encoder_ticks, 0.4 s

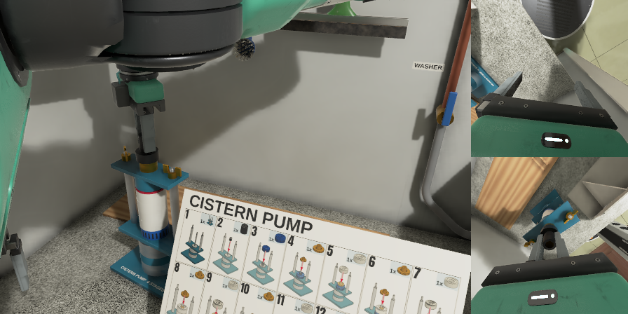R joints 92 61 -108 123 81 -76 -34, 464 -284 1093, 0 0 -100, -99 -12 0, 23. L joints 13 10 -54 116 18 -115 61, 347 2 942, 0 0 -100, 0 100 0, 110. Torso joints 837. Base. Camera -203 -198 1402, 83 -32 -46, -36 -93 0
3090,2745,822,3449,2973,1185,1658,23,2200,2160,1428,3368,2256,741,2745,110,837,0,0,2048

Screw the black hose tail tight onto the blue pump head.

3082,2745,833,3449,2973,1179,2233,0,2201,2159,1429,3369,2257,739,2745,110,835,0,0,2048
